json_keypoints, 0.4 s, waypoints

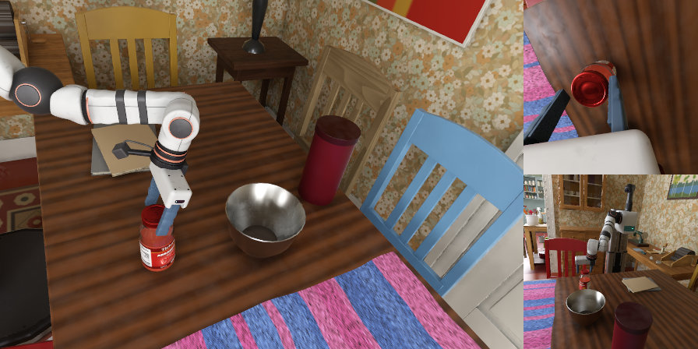R 428 -435 163, -31 1 -95, 1 100 1, 78. Camera 314 -978 719, 45 63 -63, 87 -47 15
{"arm": {"points": [464.9, -436.4, 277.4, 427.7, -484.2, 162.9, 428.4, -386.7, 163.5]}}

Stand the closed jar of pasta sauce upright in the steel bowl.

{"arm": {"points": [465.4, -393.8, 252.7, 437.4, -479.5, 159.7, 376.6, -403.2, 158.8]}}
